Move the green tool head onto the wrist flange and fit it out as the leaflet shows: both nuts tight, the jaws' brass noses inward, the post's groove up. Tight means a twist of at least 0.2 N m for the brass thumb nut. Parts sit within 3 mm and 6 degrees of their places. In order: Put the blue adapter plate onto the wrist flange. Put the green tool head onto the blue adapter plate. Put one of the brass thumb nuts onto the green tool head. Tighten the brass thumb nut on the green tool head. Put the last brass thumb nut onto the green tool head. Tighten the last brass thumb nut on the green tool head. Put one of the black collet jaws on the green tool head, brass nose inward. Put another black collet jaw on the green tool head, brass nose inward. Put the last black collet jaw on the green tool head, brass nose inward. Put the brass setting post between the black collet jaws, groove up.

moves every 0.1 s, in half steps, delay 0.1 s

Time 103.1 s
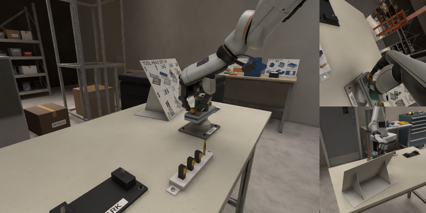C517 R532543398506594535403497523009t521545676i522587678m509564589r485561579l469560572e581429287

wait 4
Rt501509498i501491498
Rt501504499i501496499
Rt500499500i500501500
Rt500499500
Rt500499500i500502500
R501498499t500498500
Rt500496500i499505500m500500501r500500501l500500501
Rt500490500i499510500m500501505r501496504l500499502
Rt501491500i500510500m500498509r500497509l501497507
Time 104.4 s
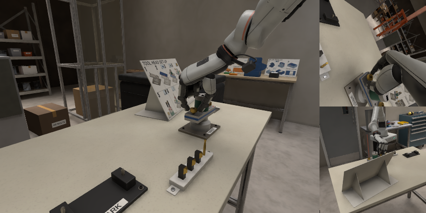C517 R532543398506594535403497523015t520541676i522591678m509564589r485560580l469560572e581429287

Ri500506500m499498511r500499506l502496507
Rr500500504l501498507
Rr500500503l500501504
R500498497500502500500m500500503r500500503l500500503
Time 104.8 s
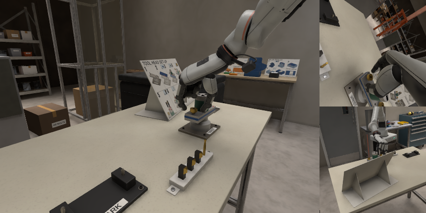C517 R532543398506594535403497523028t521532676i522601678m509562601r486558588l470556580e581429287

R503500497499508504500m500500503r500500503l501500502
R505502494501518511500m500500503r500500503
R508504494502522515500r500500503l501500501
R508506491502522515500
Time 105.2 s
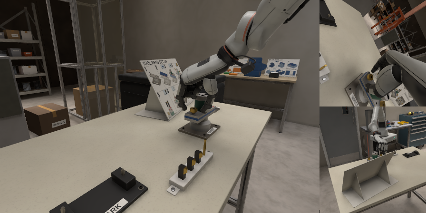C517 R532544398504594534405493530028t521532676i522601678m509562604r486557592l470556584e581428286

R507506493501524514500
R507506493501524514500
R507506493502524515500
R510506492502522515500
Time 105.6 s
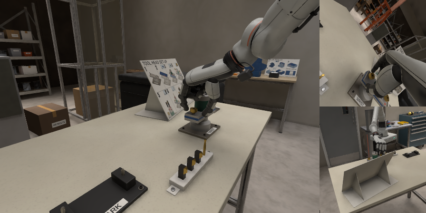C517 R533545396499594534413483546028t521532676i522601678m509562605r486557593l470556584e582427284

R518504501502514510500
R530500508
R536498502500502500500
R535498491
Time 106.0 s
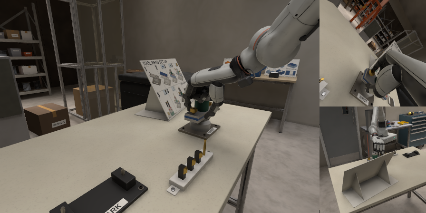C517 R537546397496593536420476555029t521532676i521603678m509562605r486557594l470556584e583426283

R527498479
R520498469i501494499
R508498461i501492499
R494500459i502492499
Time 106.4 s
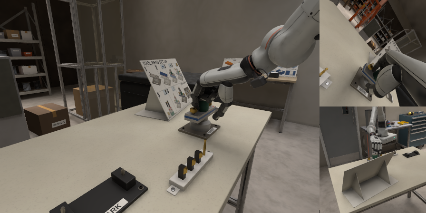C517 R543546394497593536421476556030t521532676i520605678m509562605r486557594l470556584e585424280

R478502464
R469502477
R467502489i500502500
R466500502i500504501
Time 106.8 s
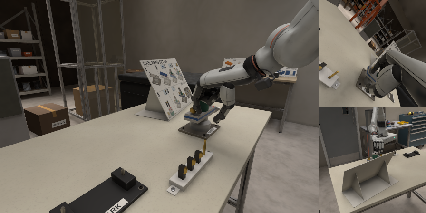C517 R541546388497593536421476556025t521532676i522596677m509562605r486557594l470556584e585423276

R472498513i499506501
R479498524i499509502
R490498532i498510502
R505498537i498510501
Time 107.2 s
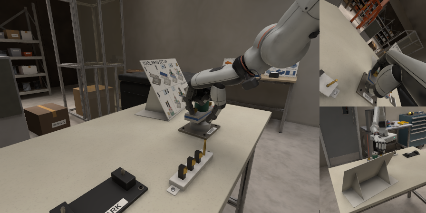C517 R534547389497594535420476555025t521532676i523595677m509562605r486557594l470556584e583424278

R520498532i497506500
R529498521i498501500
R530496506i499498500
R531496496i500496500
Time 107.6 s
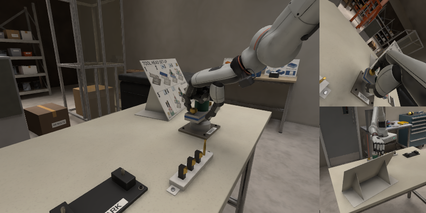C517 R537547396497594535420476555031t521532676i520607678m509562605r486557594l470556584e583426282

R526498483i500494499
R523500472i501493499
R510500466i502490499
R495500461i502489499
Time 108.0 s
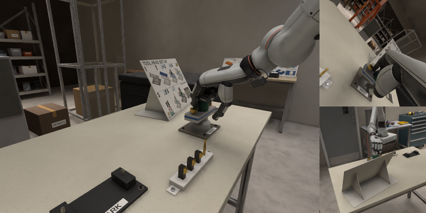C517 R543546394497593536421476556032t521532676i519608678m509562605r486557594l470556584e585424280

R478502464i502492499
R469502475i502498500
R465502488i501501501
R467500500i500503501
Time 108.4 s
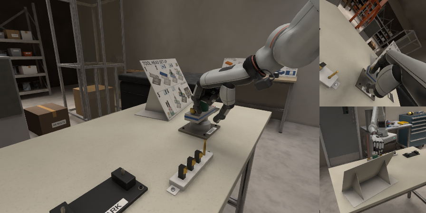C517 R541546388496593536421476556025t521532676i522596677m509562605r486557594l470556584e585423276

R474498514i499505501
R479498524i498508501
R492498530i498510502
R506498535i497511502
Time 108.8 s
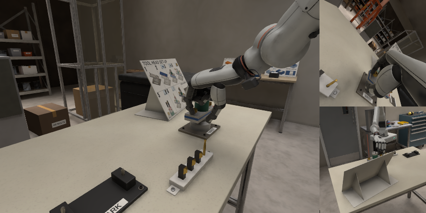C517 R534546389497594535420476555024t521532676i523593677m509562605r486557594l470556584e583424279

R521498533i497508501
R528498523
R531498507i499498499
R532496494i500497499
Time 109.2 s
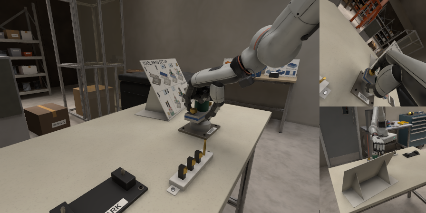C517 R537547396497594535420476555031t521532676i520607679m509562605r486557594l470556584e583426282

R526496483i500495499
R521498473i501492499
R510498466i502490499
R495498461i502489499
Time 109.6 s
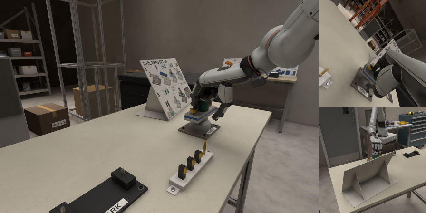C517 R543546394497593536421476556032t521532676i519609678m509562605r486557594l470556584e585425281

R480502463i502492499
R467504470i502497500
R465502488
R468500503i500503501
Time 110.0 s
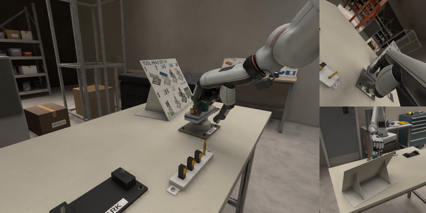C517 R540546388497593536421476556026t521532676i522596677m509562605r486557594l470556584e585423276

R474500514i499505501
R480500522i498508501
R492498530i498510502
R506496535i497511502
